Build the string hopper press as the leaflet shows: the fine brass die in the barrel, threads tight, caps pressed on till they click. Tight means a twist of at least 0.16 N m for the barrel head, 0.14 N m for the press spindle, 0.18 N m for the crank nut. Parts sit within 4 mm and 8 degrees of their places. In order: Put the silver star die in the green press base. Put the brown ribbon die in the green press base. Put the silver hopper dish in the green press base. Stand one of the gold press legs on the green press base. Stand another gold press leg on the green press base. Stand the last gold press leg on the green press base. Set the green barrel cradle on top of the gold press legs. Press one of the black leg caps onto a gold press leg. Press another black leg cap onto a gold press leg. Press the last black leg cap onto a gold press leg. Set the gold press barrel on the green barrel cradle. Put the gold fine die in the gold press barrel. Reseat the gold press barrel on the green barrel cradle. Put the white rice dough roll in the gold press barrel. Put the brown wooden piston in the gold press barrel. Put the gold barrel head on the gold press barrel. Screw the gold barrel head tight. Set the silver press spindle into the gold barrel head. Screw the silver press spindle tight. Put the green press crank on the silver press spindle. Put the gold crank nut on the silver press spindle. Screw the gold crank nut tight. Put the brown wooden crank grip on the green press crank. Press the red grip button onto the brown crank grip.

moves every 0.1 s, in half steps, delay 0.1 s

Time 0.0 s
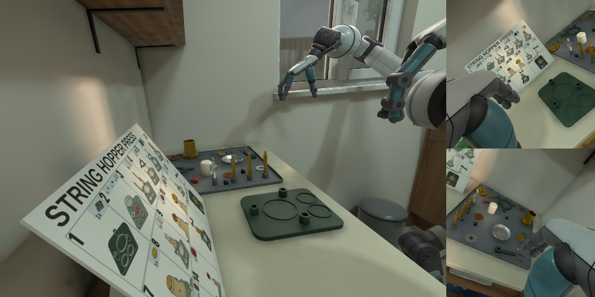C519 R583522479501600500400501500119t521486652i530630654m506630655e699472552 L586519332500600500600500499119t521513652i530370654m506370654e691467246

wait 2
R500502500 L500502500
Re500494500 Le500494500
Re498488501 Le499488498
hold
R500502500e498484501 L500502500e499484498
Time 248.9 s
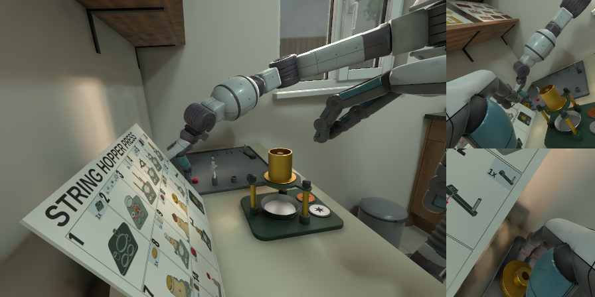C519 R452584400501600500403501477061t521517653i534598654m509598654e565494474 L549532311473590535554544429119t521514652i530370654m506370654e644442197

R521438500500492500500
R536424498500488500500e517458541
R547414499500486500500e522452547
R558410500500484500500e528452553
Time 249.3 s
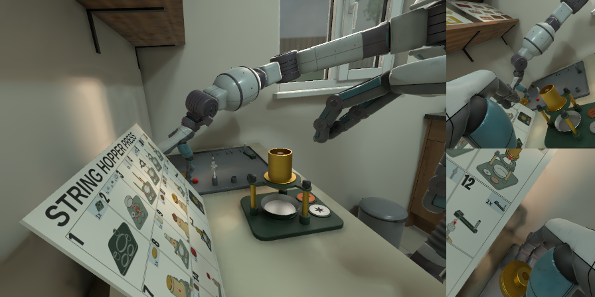C519 R457570400500600501405500470060t521517653i534598654m509598654e569486482 L549531311473590535554544429119t521514652i530370654m506370654e644442197

R568412499499482498500e533456556
R584426498500482497500e540462558
R594438498500482497500e544468557
R604456497500484497500e549476558
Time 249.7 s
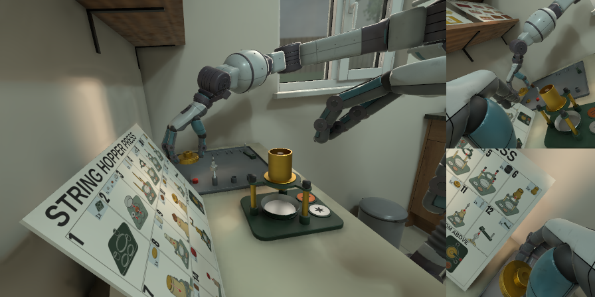C519 R473553400499600501409500459060t521517653i533598654m509598654e577478494 L549531311473590535554545429119t521514652i530370654m506370654e644442197

R611470496500484497500e550484557
R614476493500482497500e550488552
R613474492499482498500e551486546
R613478489500482497500e548488543
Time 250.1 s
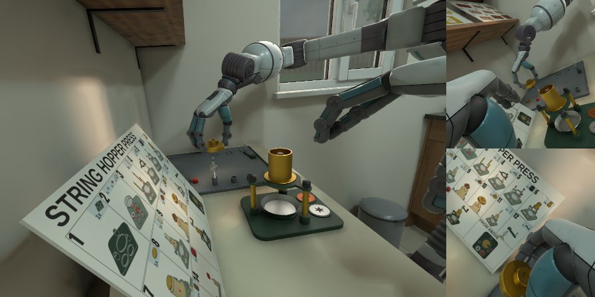C519 R495547399499600501414500448060t521517653i533598654m509598654e588475505 L549531311473590535554545429119t521514652i530370654m506370654e644442197

R613480486499482496500e544490538
R612478482499482496500e540492534
R609474479500482497500e538490528
R611478475500482497500e532490525
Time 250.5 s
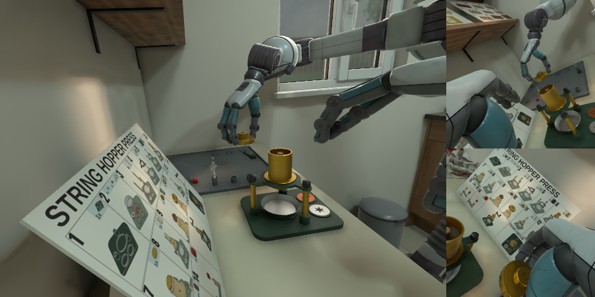C519 R518542396499600501422500438060t521517653i533598654m509598654e597474513 L549531311473590535554545429119t521514652i530370654m506370654e644442197

R608478469500482497500e526490520
R606482457500482497500e511494509
R593478445500482497500e492492494
R562488425500482497500e457496466
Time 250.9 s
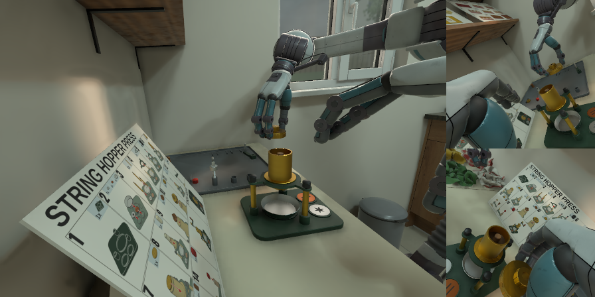C519 R540537389499600501430500428060t521517653i533598654m509598654e600472514 L549531311473590535554545428119t521514652i530370654m506370654e644442197

R524496409500484497500e430498447
R479498412500484497500e422498438
R448498429499486498500e431498436
R437498446500488500500e445498450
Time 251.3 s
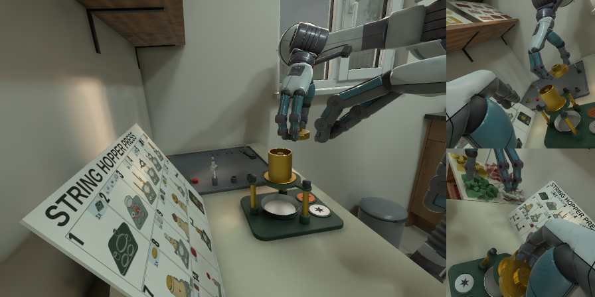C519 R543536372500600501439501421060t521517653i533598654m509598654e585472503 L549532310473590535554544428119t521514652i530370654m506370654e644442197

R447504461498490501500e459500459
R465514475498492501500
R481520487
R492516497
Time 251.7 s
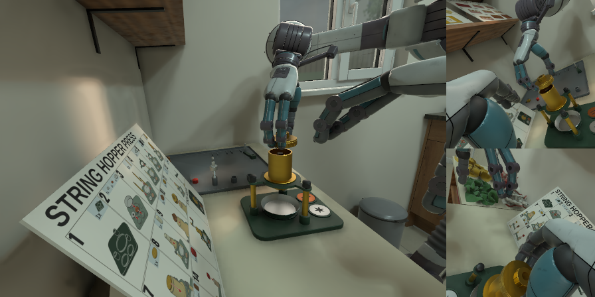C519 R533538365500600501445501417060t521517653i533598654m509598654e579473496 L549531311473590535554544428119t521514652i530370654m506370654e644442197

hold
Rt502517498
hold
R500500500
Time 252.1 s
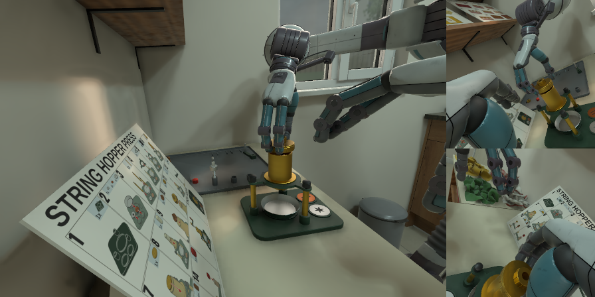C519 R532540364500600501445501417060t521517653i533598654m509598654e579473496 L549531311473590535554544428119t521514652i530370654m506370654e644442197

R502504499
R503506500500500503500
R503506500
R500504500
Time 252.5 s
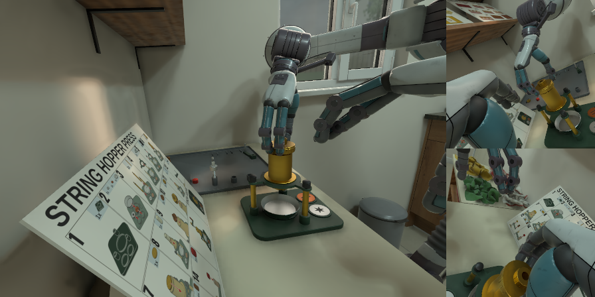C519 R533541364499600501444500417060t522517653i533598654m509598654e579474496 L549532311473590535554544429119t521514652i530370654m506370654e644442197

R500504500
R500506500
R500506500
R500506500
